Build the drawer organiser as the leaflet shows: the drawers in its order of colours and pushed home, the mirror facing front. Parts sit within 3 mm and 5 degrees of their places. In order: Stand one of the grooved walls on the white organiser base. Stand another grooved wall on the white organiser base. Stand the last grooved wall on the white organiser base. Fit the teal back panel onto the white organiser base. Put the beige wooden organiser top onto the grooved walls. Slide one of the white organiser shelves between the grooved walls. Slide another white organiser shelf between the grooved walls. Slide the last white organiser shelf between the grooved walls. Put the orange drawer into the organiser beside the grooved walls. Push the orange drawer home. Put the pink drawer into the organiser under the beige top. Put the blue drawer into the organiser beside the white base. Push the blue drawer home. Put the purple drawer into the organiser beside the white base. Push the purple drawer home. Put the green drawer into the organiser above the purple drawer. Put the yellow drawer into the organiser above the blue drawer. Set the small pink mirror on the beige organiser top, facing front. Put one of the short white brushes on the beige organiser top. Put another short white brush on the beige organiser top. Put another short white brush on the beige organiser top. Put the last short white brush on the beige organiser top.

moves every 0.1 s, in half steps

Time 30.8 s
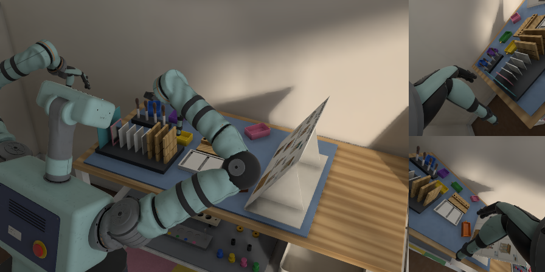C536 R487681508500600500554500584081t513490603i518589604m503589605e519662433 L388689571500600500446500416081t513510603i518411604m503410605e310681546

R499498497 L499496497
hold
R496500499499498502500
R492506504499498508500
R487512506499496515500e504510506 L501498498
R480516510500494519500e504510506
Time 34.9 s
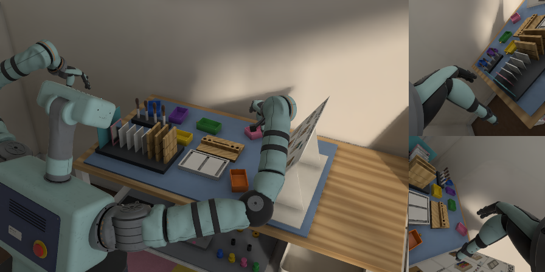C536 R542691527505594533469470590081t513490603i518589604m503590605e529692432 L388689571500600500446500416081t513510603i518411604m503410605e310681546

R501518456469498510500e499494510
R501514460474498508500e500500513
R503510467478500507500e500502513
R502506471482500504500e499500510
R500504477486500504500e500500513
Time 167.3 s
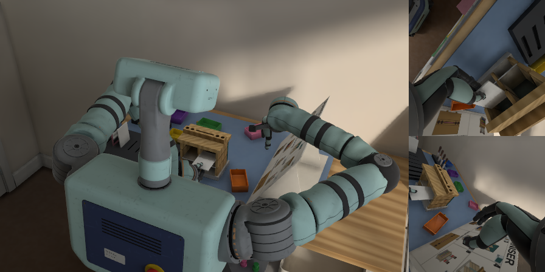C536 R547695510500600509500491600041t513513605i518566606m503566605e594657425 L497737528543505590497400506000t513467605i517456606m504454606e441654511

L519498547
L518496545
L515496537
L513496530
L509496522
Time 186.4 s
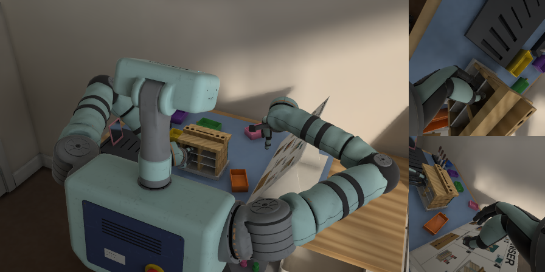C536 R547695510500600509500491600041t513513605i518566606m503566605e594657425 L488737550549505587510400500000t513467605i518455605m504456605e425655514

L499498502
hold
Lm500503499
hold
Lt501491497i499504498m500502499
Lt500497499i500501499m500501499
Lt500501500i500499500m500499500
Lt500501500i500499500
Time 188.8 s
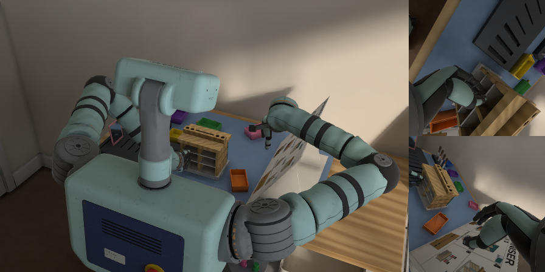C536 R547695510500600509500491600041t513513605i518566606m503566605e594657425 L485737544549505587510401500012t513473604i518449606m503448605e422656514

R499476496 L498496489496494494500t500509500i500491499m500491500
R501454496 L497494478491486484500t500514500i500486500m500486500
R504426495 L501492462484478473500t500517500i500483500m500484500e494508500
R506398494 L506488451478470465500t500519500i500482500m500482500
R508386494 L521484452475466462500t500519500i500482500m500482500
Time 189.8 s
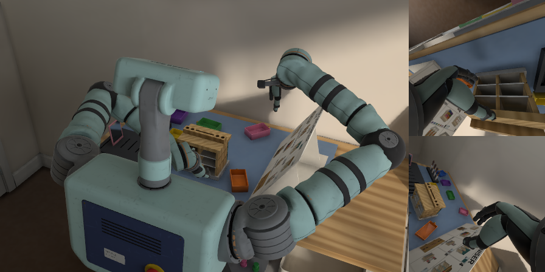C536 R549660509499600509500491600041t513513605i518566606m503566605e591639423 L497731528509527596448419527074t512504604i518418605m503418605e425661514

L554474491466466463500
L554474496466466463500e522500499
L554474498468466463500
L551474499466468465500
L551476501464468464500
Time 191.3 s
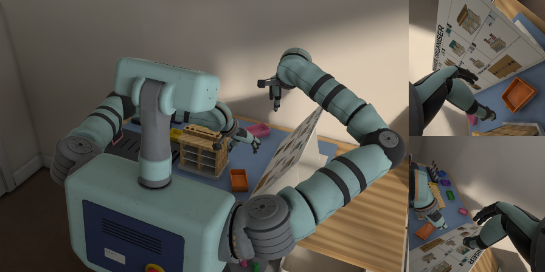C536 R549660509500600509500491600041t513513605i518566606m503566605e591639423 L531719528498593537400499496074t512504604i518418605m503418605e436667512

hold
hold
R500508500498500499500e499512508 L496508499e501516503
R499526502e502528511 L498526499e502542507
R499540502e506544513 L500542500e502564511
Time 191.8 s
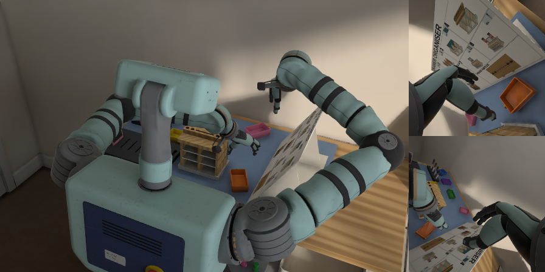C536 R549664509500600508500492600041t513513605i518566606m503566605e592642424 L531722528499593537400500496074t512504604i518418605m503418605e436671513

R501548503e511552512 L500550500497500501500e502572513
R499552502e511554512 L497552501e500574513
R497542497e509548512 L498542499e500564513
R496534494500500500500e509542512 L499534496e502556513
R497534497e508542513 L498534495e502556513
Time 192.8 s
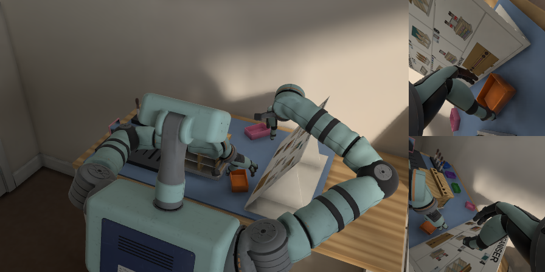C536 R550686509500600508500492600041t513513605i518566606m503566605e597665429 L532745528499593537400500496074t512504604i518418605m503418605e436704521

hold
R496494494503500499500
R497502497
hold
L500504500
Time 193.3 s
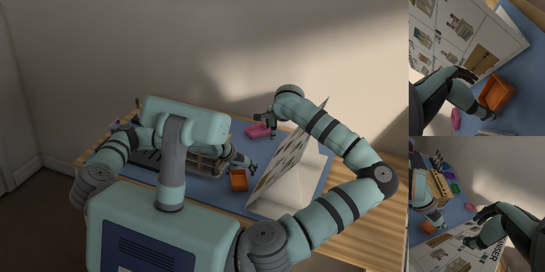C536 R549685509500600509500491600041t513513605i518566606m503566605e597665428 L531744528499593537400500496074t512504604i518418605m503418605e436704522

L499510497
L497518497
L497530497
L499538497
L499530497
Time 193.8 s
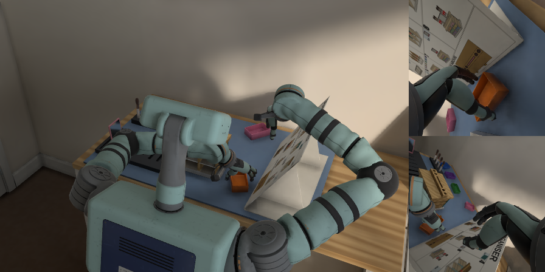C536 R549685509500600509500491600041t513513605i518566606m503566605e597665428 L531751528498593537400500496074t512504604i518418605m503418605e436709521

L499518497
L498508499
hold
hold
Lt500498500i500501500m500501500
Lt500494500i500505500m500505500
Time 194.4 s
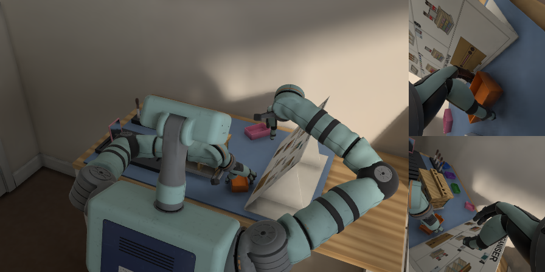C536 R549685509500600509500491600041t513513605i518566606m503566605e597665428 L531754528499593537400500496072t512503604i518418605m503418605e436710520

Lt500494500
Lt500494500i500505500m500505500
Lt500494500i500505500m500505500
Lt500494500i500505500m500505500
Lt500494500i500505500m500505500
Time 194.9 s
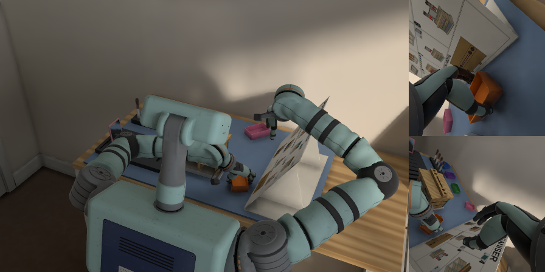C536 R549685509500600509500491600041t513513605i518566606m503566605e597665429 L531754528499593537400500496056t513495604i518426605m503426605e436710520

Lt500499500i500505500m500505500
Lt500497500i500502500m500501500
Lt500490500i500505500m500502500
Lt501483499i499508500m500503500
Lt501481499i499510500m500505500
Lt501481498i499512499m500507499
Lt501482498
Li500512499
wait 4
L499492497
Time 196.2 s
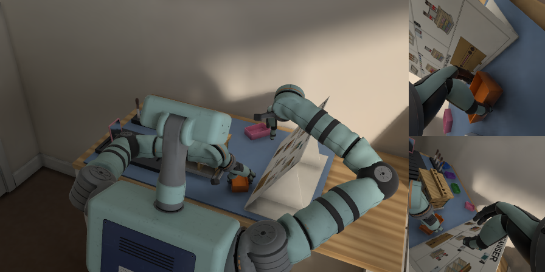C536 R549685509500600509500491600041t513513605i518566606m503566605e597665429 L531754528498593537400500496053t513493604i518428605m503427605e436710520

L499486497
L498482499
L498478499
L499468497
L497454497
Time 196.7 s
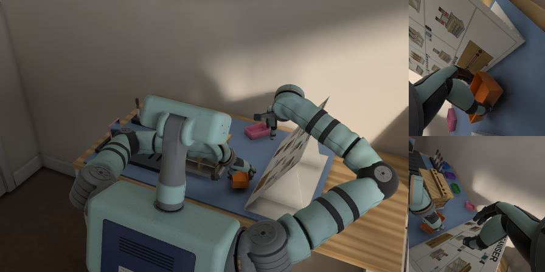C536 R549685509500600509500491600041t513513605i518566606m503566605e597665429 L531749528498593537400500496053t513493604i518428605m503427605e436707521

L497428497
L495398496
L489380494
L483372494
L472374496
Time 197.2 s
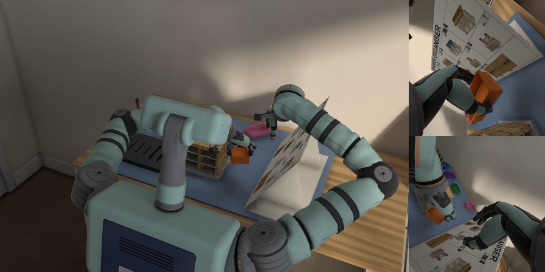C536 R550685509500600509500491600041t513513605i518566606m503566605e597665428 L529721527499593537400500496053t513493604i518428605m503427605e435690523

L460378499500498500500
L446390504500490500500
L431406510500480500500
L423426515500464500500
L418444522499450502500
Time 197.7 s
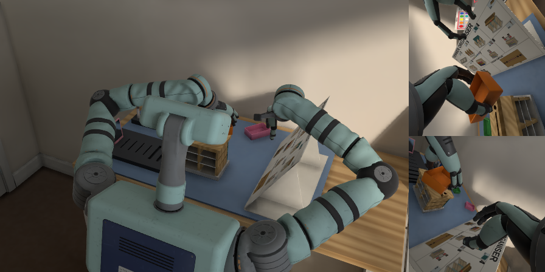C536 R549685509500600509500491600041t513513605i518566606m503566605e597665429 L513694529493593537402501481053t513493604i518428605m503427605e423672521

L418458528499444502500
L415470532499442502500
L413478537500440500500
L412484539502440501500
L413490542499440502500
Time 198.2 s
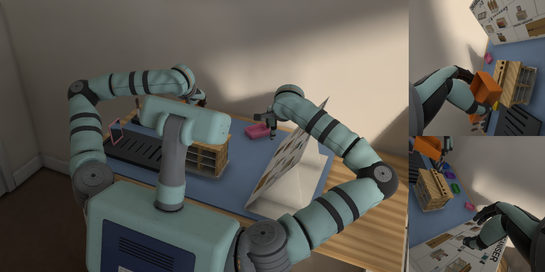C536 R549685509500600509500491600041t513513605i518566606m503566605e597665429 L487687540474593526430501428053t513493604i518428605m503427605e410660515

R499496497 L415496544499440502500
L413504548501440503500
L414510551501440503500t500482498
L418516552502440501500
L423524551502440501500
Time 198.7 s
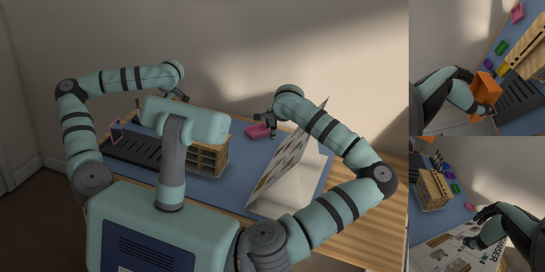C536 R549685509500600509500491600041t513513605i518566606m503566605e597665429 L464690554464593508480500402053t512493604i518428605m503427605e402657511

L429536551499440502500
L433548551499440502500
L443560548501440503500
L455570544501440503500
L467580535502442501500
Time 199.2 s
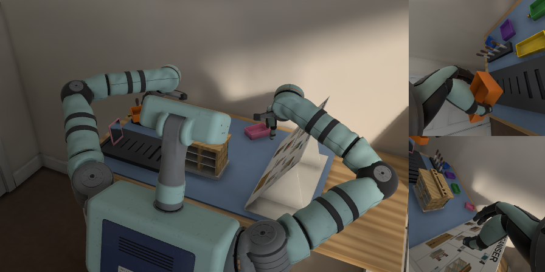C536 R549685509500600509500491600041t513513605i518566606m503566605e597665429 L448707566465593485537499407053t512493604i518428605m503427605e405660514

L476588527504442501500
L485592520502440501500
L490592516502442501500
L494592511502444501500
L496588505502446501500
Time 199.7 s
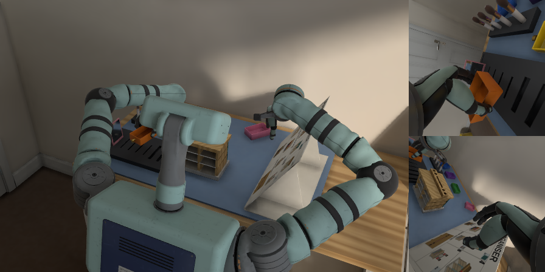C536 R549685509500600509500491600041t513513605i518566606m503566605e597665429 L446731571476592470577500437053t512493604i518428605m503427605e420670520

L497570501502456501500
L496546499502470501500
L497524497502484501500
hold
hold
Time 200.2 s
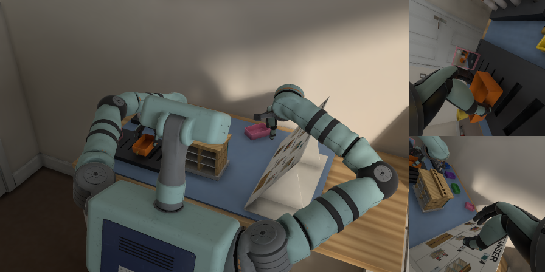C536 R549685509500600509500491600041t513513605i518566606m503566605e597665428 L446743571484593466591501458053t512493604i518428605m503427605e427677522

hold
L501502498498500499500
L501510498496500499500
L501512498496500501500
L499512497
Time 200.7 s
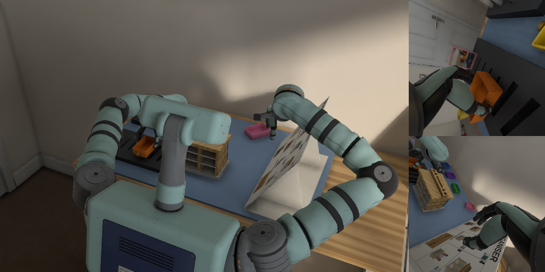C536 R549685509500600509500491600041t513513605i518566606m503566605e597665428 L446746572484592463591500458053t512493604i518428605m503427605e428679523

L499512497
L499512497
L499510496
L499508496
hold
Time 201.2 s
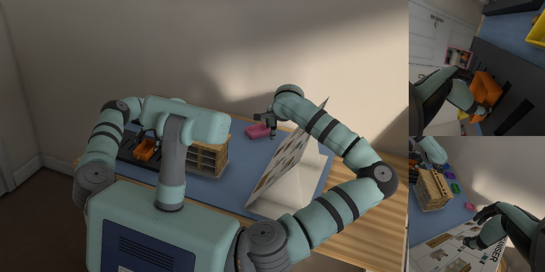C536 R549685509500600509500491600041t513513605i518566606m503566605e597665428 L446749571484592463591500458053t512493604i518428605m503427605e429682523

L499498497
L499498497498500499500
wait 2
L499498497t501487499i500509500m500505499
Lt500495500i500503500m500502500
Lt500501500i500499500m500499500
Lt500501500i500499500m500499500
Lt500502500i500498500m500498500
Lt500502500i500498500m500497500
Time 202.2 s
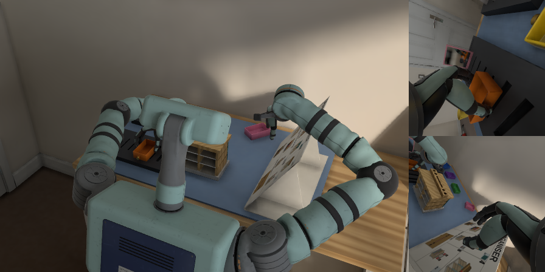C536 R549685509500600509500491600041t513513605i518566606m503566605e597665428 L446749571484591463591499458057t512496604i518426605m503425605e429682523

Lt500506500i500494500m500494500
Lt501509500i500492500m500492500
Lt501507500
hold
hold
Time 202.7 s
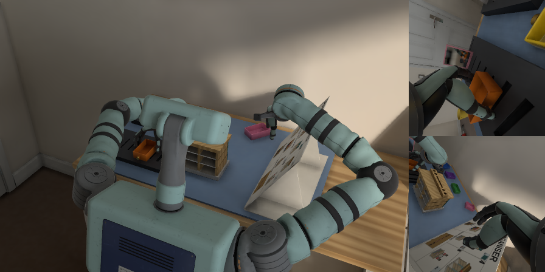C536 R549685509500600509500491600041t513513605i518566606m503566605e597665428 L446749571484591463591499458074t513504604i518418605m503417605e429682523

L499486497
L499474497
L499464497
L499458496
L499456496500502500500
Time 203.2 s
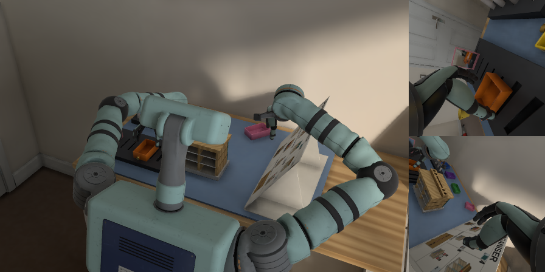C536 R549685509500600509500491600041t513513605i518566606m503566605e597665428 L446741571484591463591499458074t513504604i518418605m503417605e428678522

L499456496500506500500
L499452496500518500500
L499452496500532500500
L500464494502544501500e460490494
L499478491502552501500
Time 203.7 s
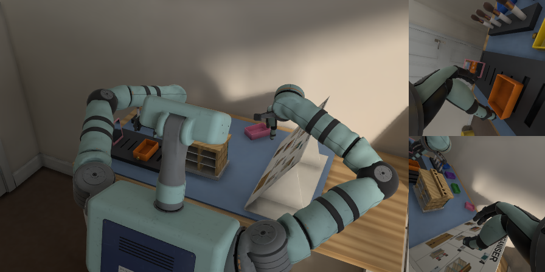C536 R549685509500600509500491600041t513513605i518566606m503566605e597665428 L446731571474592470575500434074t513504604i518418605m503417605e421671521

L499486491501556498500
L500488489501558498500
L498486489501558498500
L496488486500556500500
L495490485500556500500
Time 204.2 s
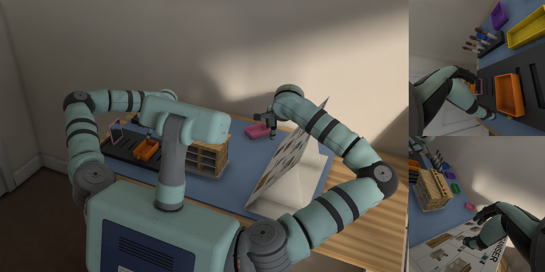C536 R549685509500600509500491600041t513513605i518566606m503566605e597665428 L445728569462592489528500404074t513504604i518418605m503417605e404671517

L495494483499556497500
L495496483499556497500
L493500485501558498500
L493502485501558498500
L495504485499556497500
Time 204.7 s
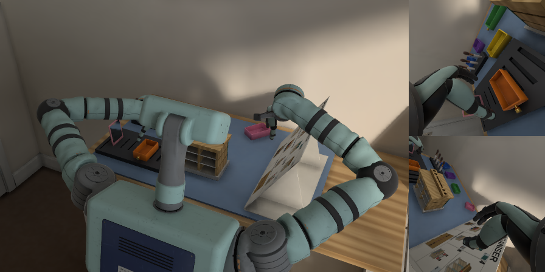C536 R549685509500600509500491600041t513513605i518566606m503566605e597665428 L443729566463592511472500404074t513504604i518418605m503417605e387673509

L496506488499556497500
L495508490499558497500
L495510490497558497500
L496510492497556497500
L496510494499558497500
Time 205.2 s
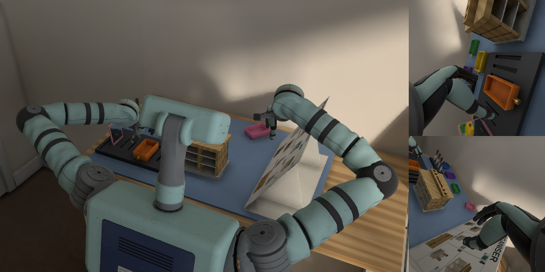C536 R549685509500600509500491600041t513513605i518566606m503566605e597665428 L443732564475593527425500433074t513504604i518417605m503417605e375673500

L495512496498558499500
L495512496496556499500
L497512497497556497500
L496512499499558497500
L496510499498558499500
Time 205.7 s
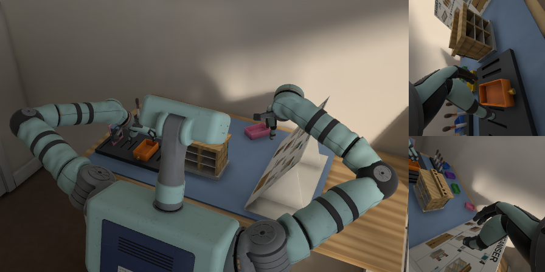C536 R549685509500600509500491600041t513513605i518566606m503566605e597665429 L442736564494594535401500483074t513504604i518417605m503417605e372674497

L496510499498558499500
L498508499500558500500
L501508498500556500500e519518524
L499508497498552499500
L501504498498540499500
